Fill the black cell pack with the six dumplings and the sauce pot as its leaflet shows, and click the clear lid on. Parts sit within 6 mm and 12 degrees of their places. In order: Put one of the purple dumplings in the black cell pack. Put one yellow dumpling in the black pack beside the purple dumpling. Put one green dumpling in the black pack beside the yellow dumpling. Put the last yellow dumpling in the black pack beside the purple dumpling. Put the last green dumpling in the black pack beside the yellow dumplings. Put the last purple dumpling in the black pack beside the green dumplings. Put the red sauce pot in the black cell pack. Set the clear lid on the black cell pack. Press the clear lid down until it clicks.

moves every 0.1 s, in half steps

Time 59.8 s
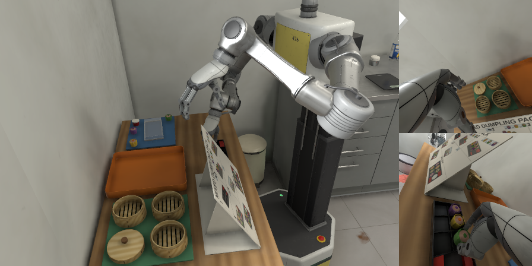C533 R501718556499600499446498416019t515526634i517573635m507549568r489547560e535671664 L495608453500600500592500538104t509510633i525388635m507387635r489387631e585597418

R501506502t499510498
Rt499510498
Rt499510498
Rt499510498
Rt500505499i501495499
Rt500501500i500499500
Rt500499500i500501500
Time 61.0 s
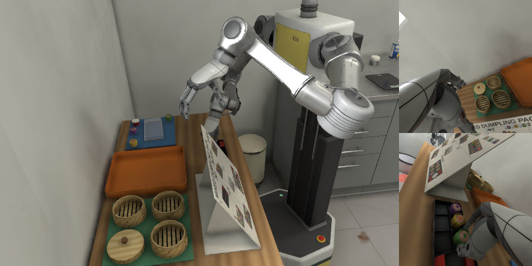C533 R501719556499600498446498416024t514523634i517577635m507549568r489547560e535671664 L495608453500600500592500538104t509510633i525388635m507387635r489387631e585597418

R503488501t500499500i500502500m500499505r500498505
R503470501m500499506r500497507
R494446502t500501500m500500506r500497507
R482426504500502500500m499500506r500499505
R459426511500504500500m499500506r500500504
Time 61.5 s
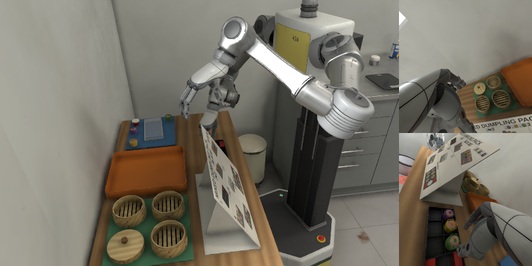C533 R499707556499600498445498417024t514523634i517578636m507547577r489544569e531668664 L495608453500600500592500538104t509510633i525388635m507387635r489387631e585597418

R432440516500506500500
R410460520500506500500m500500502
R398478522500506500500
R396488523500508500500i499500500m500500501
R396494523500508500500
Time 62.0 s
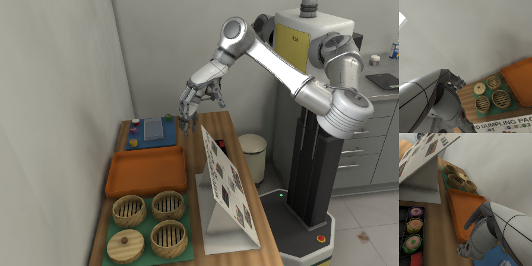C533 R473699561499600499440498420023t514523634i516579636m506547580r489544571e518658666 L495608453500600500592500538104t509510633i525388635m507387635r489387631e585598418

R396496523500508500500
R396496523501508502500e460466492
R396496523499508503500
R396498523499508503500
R397498525501508502500
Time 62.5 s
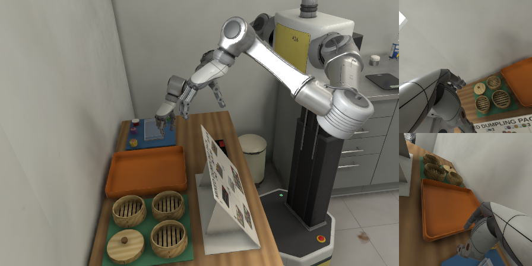C533 R445699567499600499434498425024t514523634i516579636m506547580r489544571e508649664 L495608453500600500592500538104t509510633i525388635m507387635r489387631e585598418

R398498522501508502500
R398498522501508502500
R398498522499508503500
R398500522499508503500
R398506522501508502500
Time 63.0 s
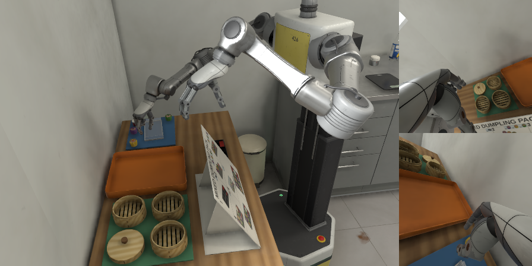C533 R417700573500600498429498429024t514523634i516579636m506547580r489544571e499643656 L495608453500600500592500538104t509510633i525388635m507387635r489387631e585597418

R402514521501508502500
R409526519501506502500
R435534514501504504500
R467536508
R491530505
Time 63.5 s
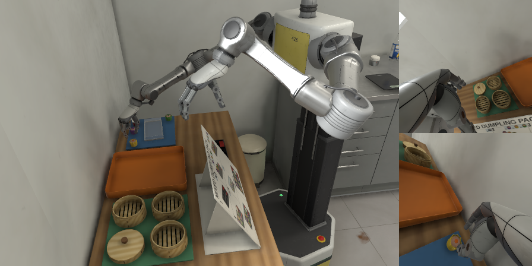C533 R399708577499600499427498432024t514523634i516579636m506547580r489544571e492640642 L495608453500600500592500538104t509510633i525388635m507387635r489387631e585597418

R500516500501500502500
hold
hold
hold
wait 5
R504496501
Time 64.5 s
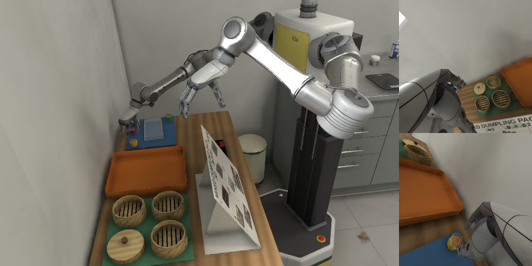C533 R399709577498600499427498432024t514523634i516579636m506547580r489544571e492641640 L495608453500600500592500538104t509510633i525388635m507387635r489387631e585597418

hold
hold
hold
R503512501t499497500i500503500
R504526501
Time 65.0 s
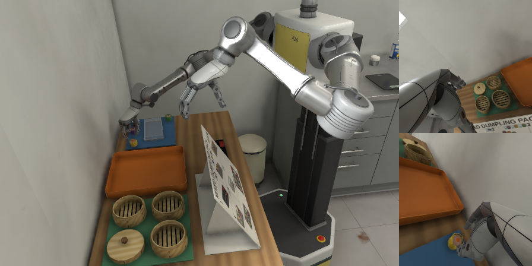C533 R399711577499600499427498432026t514522634i516581636m506547580r489544571e492642640 L495608453500600500592500538104t509510633i525388635m507387635r489387631e585597418

R504534501i500502500
R504530501500500500500
R503524501t500499500
R503516501
R504506499
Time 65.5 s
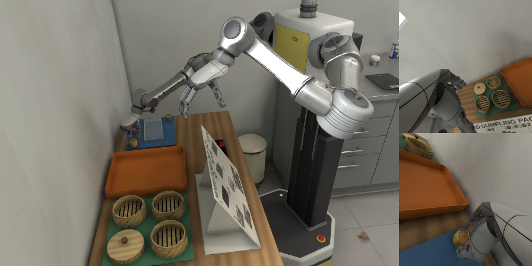C533 R399718577499600499427498432028t514520634i516582636m506547580r489544571e493644636 L495608453500600500592500538104t509510633i525388635m507387635r489387631e585597418

R504500501
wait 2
Rt501504500i500496500
Rt501505500i500494500
Rt501505500i500494500
Rt501504500i500494500
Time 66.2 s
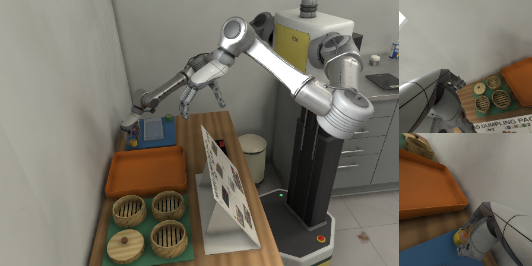C533 R400718577499600499427498432022t514524634i516577636m506547580r489544571e493644636 L495608453500600500592500538104t509510633i525388635m507387635r489387631e585597418

Rt501504500i500494500
Rt500502499i500496499
Rt500506499i501493498m500500498r500500499
R503498501t501511498i502489497m500500496r500500497
R503486501t501512498
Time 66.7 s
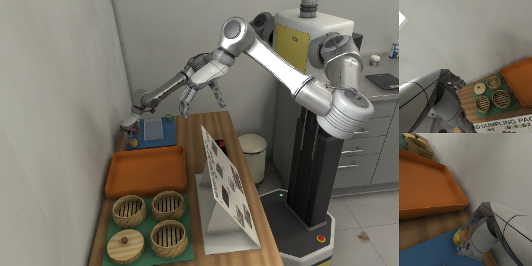C533 R400718577499600499427498432019t514525634i517574635m507547577r489544569e493644636 L495608453500600500592500538104t509510633i525388635m507387635r489387631e585597418

R503466501t501513497i501489497m500500497r500500497
R512444498t501512497m500500497r500500497
R527424491t501512498m500500497r500500497
R551426484500498500500t501512498m500500497r500500497e505484549
R579444472t501512498i501489498m500500497r500501497
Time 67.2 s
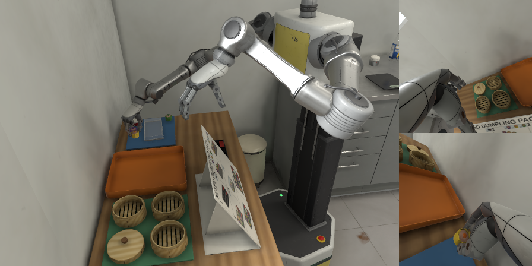C533 R407702574498600499427498432019t514525634i517574635m507547572r489544564e494641646 L495608453500600500592500538104t509510633i525388635m507387635r489387631e585597418

R600466464499496498500
R607482461499494498500t501512498m500500497r500501497
R609494461499494498500t501511497m500500497r500501498
R609500461499494498500t501511497m500501498
R609500461499494498500t501511497m500501499r500501499
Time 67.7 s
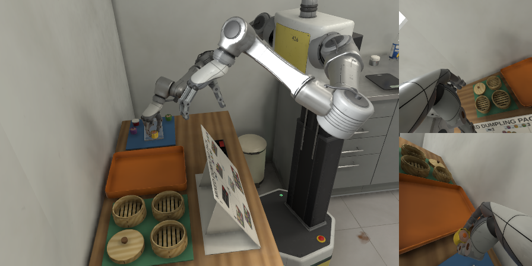C533 R434699564498600499430498429019t515526634i517574636m507548568r489546561e502647656 L495608453500600500592500538104t509510633i525388635m507387635r489387631e585597418

R609500461499494498500t501511498
R611502458499494498500
R611502458499494498500
R609500461501494497500
R607498461
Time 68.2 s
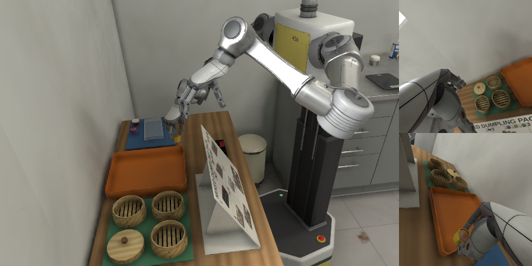C533 R462699554498600499433498426020t514526634i517574636m507548568r489546560e510657656 L495608453500600500592500538104t509510633i525388635m507387635r489387631e585597418

R607500461499496498500
R609500461499494498500e522534478
R609500461500494500500e521532474
R607498461500494500500e525536467
R607502461501494497500e530538461
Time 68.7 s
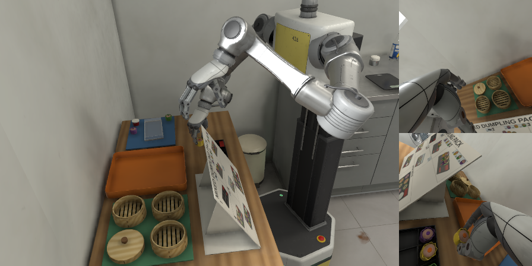C533 R490699543498600498436498423020t514526634i517574636m507548568r489546560e518666650 L495608453500600500592500538104t509510633i525388635m507387635r489387631e585597418

R607506461501494497500e533540458
R602514463e537540459
R595526468500496500500e543540463
R574534474e538530475
R542538487e528518489
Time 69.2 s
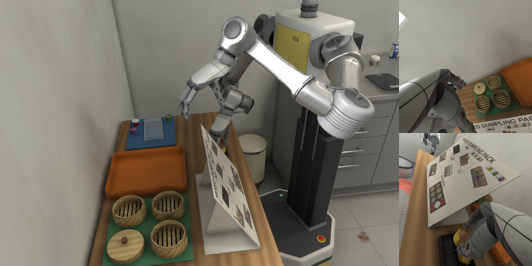C533 R513705534498600499439498421020t514526634i517574636m507548568r489546560e528677641 L495608452500600500592500538104t509510633i525388635m507387635r489387631e585597418

R518530496e514510498
R507516502
hold
hold
hold
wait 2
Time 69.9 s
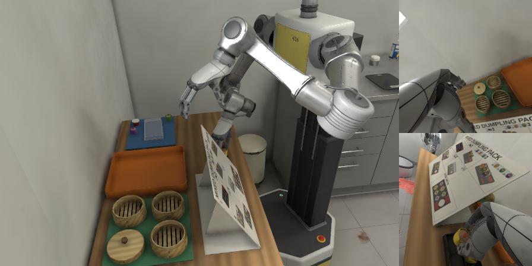C533 R514708534499600499439498421020t514526634i517574636m507548568r489546560e531678641 L495608453500600500592500538104t509510633i525388635m507387635r489387631e585598418

hold
hold
hold
R499500503
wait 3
R501516502
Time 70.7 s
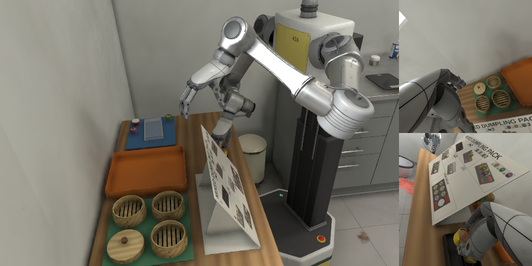C533 R514709534499600499439498421020t514526634i517574636m507548568r489546560e530678641 L495608453500600500592500538104t509510633i525388635m507387635r489387631e585598418

R501534502
R501538504
R501532504
R501526504
R503520501
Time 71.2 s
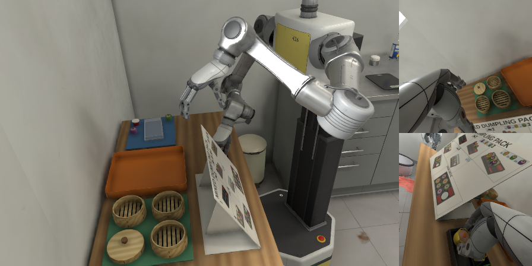C533 R513718534499600499439498421020t514526634i517574636m507548568r489546560e534679642 L495608453500600500592500538104t509510633i525388635m507387635r489387631e585598418

hold
R501502502
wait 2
Rt501509498i501491498
Rt500503500i500497500
Rt500499500i500501500
R503496501
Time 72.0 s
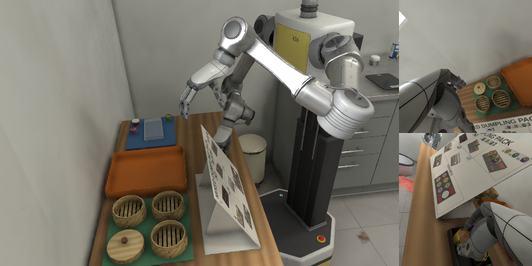C533 R513719534499600499439498421021t514524634i516575636m507548568r489546560e534679643 L495608453500600500592500538104t509510633i525388635m507387635r489387631e585598418

Rt500499500i500501500
R501498502i500501500
Rt500498500i500502500
Rt500499500
R501496502
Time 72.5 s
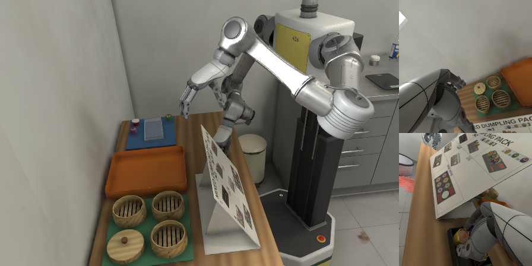C533 R513719534499600499439498421024t514522634i517577636m507548568r489546560e534679643 L495608453500600500592500538104t509510633i525388635m507387635r489387631e585598418

R501480502t500501500
R501458504m500500501r500500501
R495436512i500501500m500499506r500498505
R485422526r500497507e460474513
R467432548500498500500m500500507r500498507
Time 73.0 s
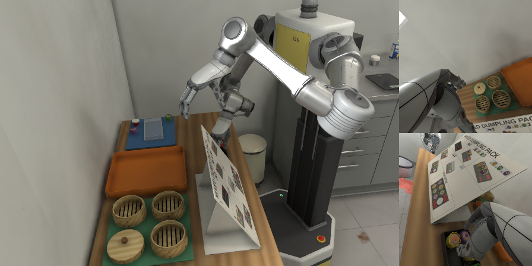C533 R512707537498600498439498421023t514523634i517578636m507547573r489544565e530677644 L495608452500600500592500538104t509510633i525388635m507387635r489387631e585598418

R451452570m500500506r500499505
R441472586499498498500m500500505r500500504
R439482591499498498500m500500502
R439492591m500500501
R438496589500498500500m500500501
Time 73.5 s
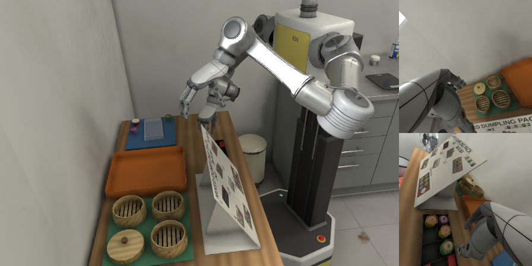C533 R497699557499600498440498420024t514523634i517579636m507547579r489544571e524663665 L495608453500600500592500538104t509510633i525388635m507387635r489387631e585598418

R438500589
R438498589500498500500e493422578
R439500591
R439498591501498502500
R438498589
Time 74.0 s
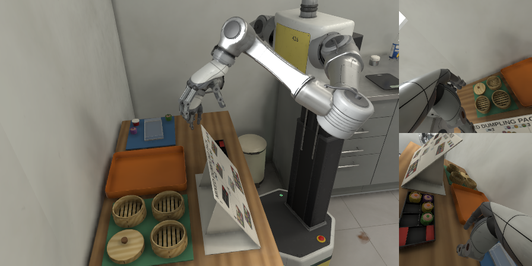C533 R481699581499600498442498418024t514523634i517579636m507547580r489544571e525643686 L495608453500600500592500538104t509510633i525388635m507387635r489387631e585598418

R438498589
R440498588500498500500
R440498587
R438498587
R440498588500500500500
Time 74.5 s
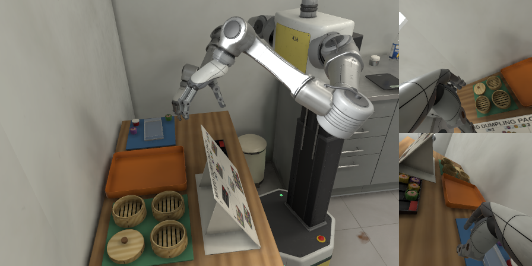C533 R464699604499600498443498418024t514523634i517579636m507547580r489544571e524623697 L495608453500600500592500538104t509510633i525388635m507387635r489387631e585598418

R440498588500498500500
R440500588
R440502587
R441508586502498499500
R446520580
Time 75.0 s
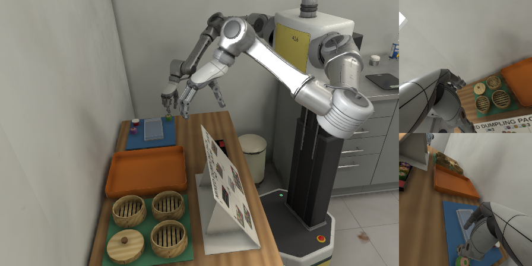C533 R447701628500600498445498417024t514523634i517579636m507547580r489544571e520607698 L495608453500600500592500538104t509510633i525388635m507387635r489387631e585598418

R452530568
R472536543
R490532520
R500520506
R503506501501500502500
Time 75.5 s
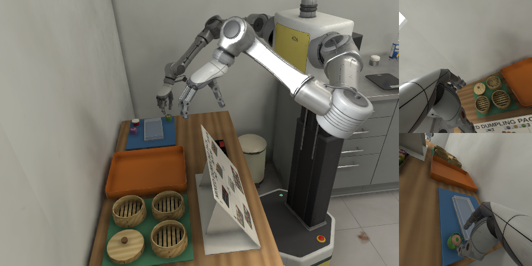C533 R440709638500600498445499416024t514523634i517579636m507547580r489544571e518611695 L495608453500600500592500538104t509510633i525388635m507387635r489387631e585597418

hold
hold
hold
hold
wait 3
R505496496
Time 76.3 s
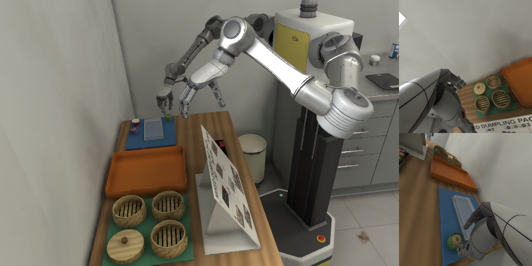C533 R440709638499600498445498416024t514523634i517579636m507547580r489544571e518611695 L495608453500600500592500538104t509510633i525388635m507387635r489387631e585597418

hold
hold
hold
R503510497t500497500i500503500
R504524494
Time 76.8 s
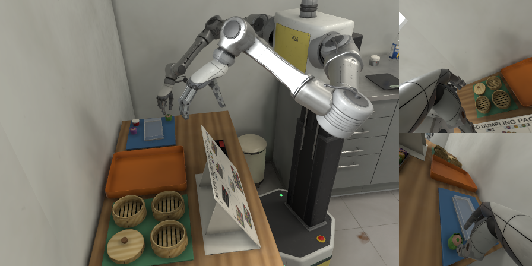C533 R440710638499600498445498416024t514523634i517580636m507547580r489544571e518612695 L495608453500600500592500538104t509510633i525388635m507387635r489387631e585597418

R504534494
R501532497
R504524499t500499500
R503514501
R504508499
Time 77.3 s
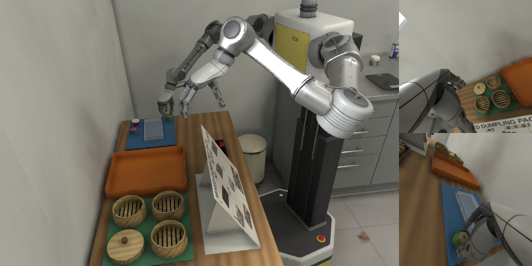C533 R440717637499600498445498416028t514520634i517582636m507547580r489544571e517617693 L495608453500600500592500538104t509510633i525388635m507387635r489387631e585597418

hold
hold
hold
Rt501504500i500496500
Rt501505500i500494500
Rt501505500i500494500
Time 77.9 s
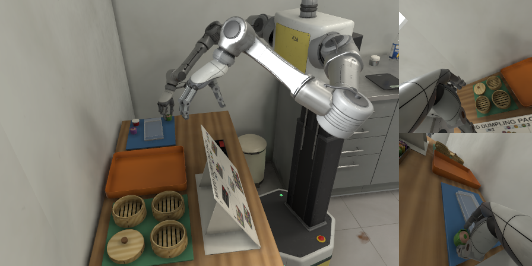C533 R441718637499600498445498416024t514523634i517578636m507547580r489544571e517618693 L495608453500600500592500538104t509510633i525388635m507387635r489387631e585597418

Rt501504500i500494500
Rt501504500i500494500
Rt500500499i500498499
Rt500504499i500494498m500500499r500500499
Rt501509498i501491497m500500496r500500497
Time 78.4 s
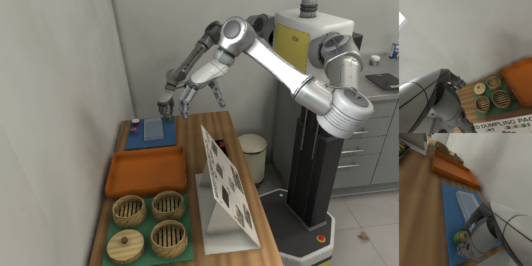C533 R441718637499600498445498416020t514525634i517574635m507547580r489544571e517618693 L495608453500600500592500538104t509510633i525388635m507387635r489387631e585597418

Rt501512498i501489498
Rt501512498m500500497r500500497
R502486499t501511498m500500497r500500497
R502468499t500511498m500500497r500500497
R508444493t500511498m500500497r500500497
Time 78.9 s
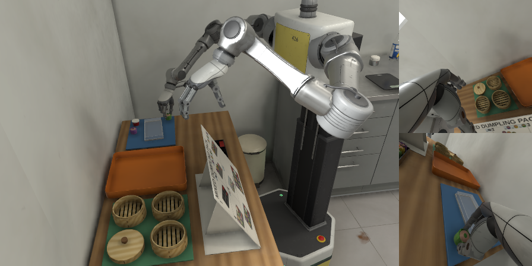C533 R440715637499600498445498416018t515526634i517573636m507547574r489544566e517616694 L495608453500600500592500538104t509510633i525388635m507387635r489387631e585597418

R517426482t500511498m500500497r500501497
R530426463t500511498m500500497r500501497
R549442438t500511498i501489497m500500497r500501497
R565464420500500500500t500511498m500501497r500501498
R571482412500502500500t500511497r500501499
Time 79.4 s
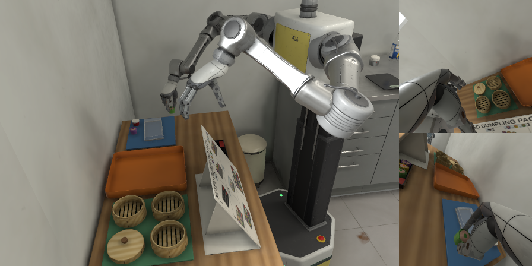C533 R450700626499600499445499416018t514526634i516573635m507548569r489545561e521607698 L495608453500600500592500538104t509510633i525388635m507387635r489387631e585597418

R571492412t500511497r500502499
R571498412t500511498
R571500412t500511498
R571500412t500511498
R571498414500502500500t500511498
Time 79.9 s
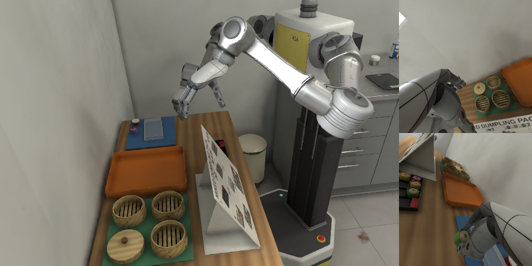C533 R467699602499600499444499417019t514526634i516573635m507548568r489547560e524623697 L495608453500600500592500538104t509510633i525388635m507387635r489387631e585597418

R571498414t500511498
R569498413t500511498
R569498413t500511498
R569498415t500511498
R569498415500500500500t500511498i502490498
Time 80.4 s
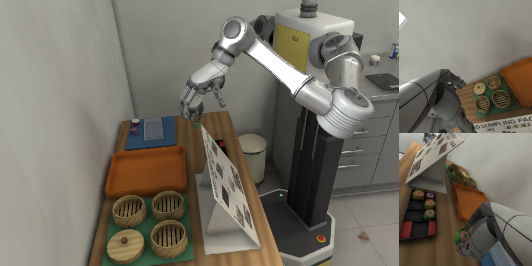C533 R485699580499600499443499418019t514526634i516573635m507548568r489547560e525644686 L495608453500600500592500538104t509510633i525388635m507387635r489387631e585597418

R571500414500502500500t500511498
R571498414t500511498e496576422
R569500415t500511497e496570415
R569506415t500511497e502568409
R567516420500500500500t500511497e511564410
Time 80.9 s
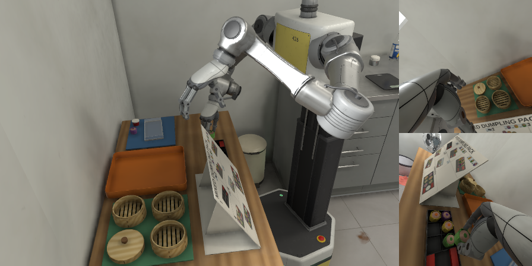C533 R503700557499600499442499418018t515526634i517573636m507548568r489547560e525664665 L495608453500600500592500538104t509510633i525388635m507387635r489387631e585597418

R560526426t500510498i501489497e518558419
R547534445t500510498e520544439
R528536470t500510498e519526469
R511528490t500511498e513510489
R503514501t500511498e506502498
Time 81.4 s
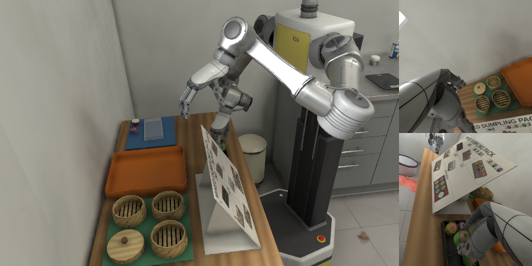C533 R513708544499600500442499419019t515526634i517573635m507548568r489547560e530674652 L495608452500600500592500538104t509510633i525388635m507387635r489387631e585597418

R503504501t500511498
Rt500511498
Rt500511498
R501498502t500511498
R501498504500502500500t500511498
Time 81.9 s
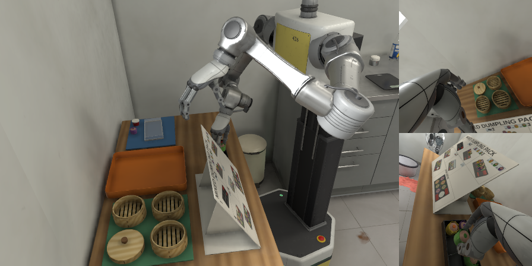C533 R513708544499600499442499418019t515526634i517573635m507548568r489547560e531674652 L495608452500600500592500538104t509510633i525388635m507387635r489387631e585598418

Rt500511498
Rt500511498i501490498
Rt500511498
Rt500511498
Rt499511497
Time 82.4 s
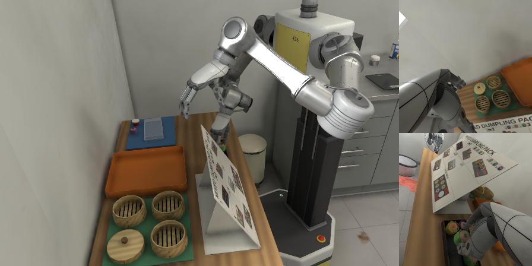C533 R513708544499600499441499419019t515526634i517573636m507548568r489547560e531674652 L495608453500600500592500538104t509510633i525388635m507387635r489387631e585598418

Rt499511497i501489497
R499500503t499510497
R499500504t499510498
Rt499511498
Rt499511498
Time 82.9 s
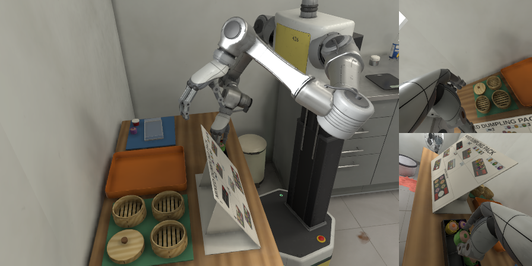C533 R513709545499600499441499419019t514526634i516573635m507548568r489547560e531674653 L495608453500600500592500538104t509510633i525388635m507387635r489387631e585598418

Rt499512498
R503502501t499511498
R504518501t499511498
R504534501498500501500t499511498
R504536501t499511498
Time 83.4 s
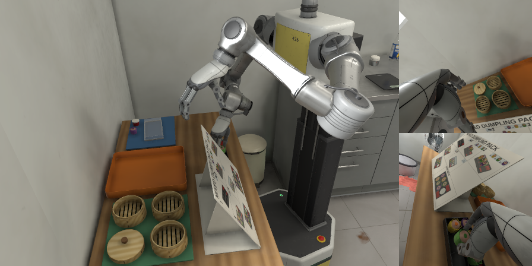C533 R513714545499600499441499419019t514526634i516573635m507548568r489547560e533675653 L495608453500600500592500538104t509510633i525388635m507387635r489387631e585598418

R503532503t499512498
R503526501t499512498
R501522502t499512497e503500501
R501512502t499511497e498498501
Rt499511497e496498501
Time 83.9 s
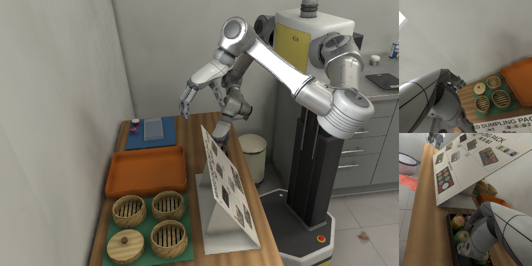C533 R513719545499600499441498419019t515526634i516573635m507548568r489547560e535676654 L495608453500600500592500538104t509510633i525388635m507387635r489387631e585597418

Rt499511498
Rt499511498
Rt499511498
Rt499511498
Rt499509498i501492498
R503498501t500503500i501497500
Rt500499500i500501500
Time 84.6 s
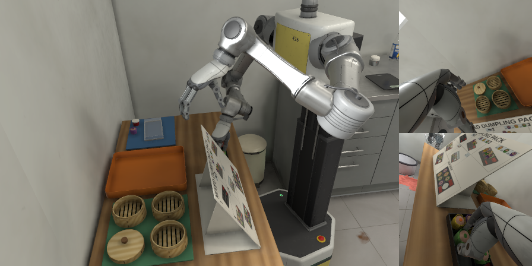C533 R513719545499600499441498419020t514525634i517574636m507548568r489547560e535676654 L495608453500600500592500538104t509510633i525388635m507387635r489387631e585598418

hold
Rt500499500i500501500
R501498502t500499500
Rt500497500i500502500
hold
hold
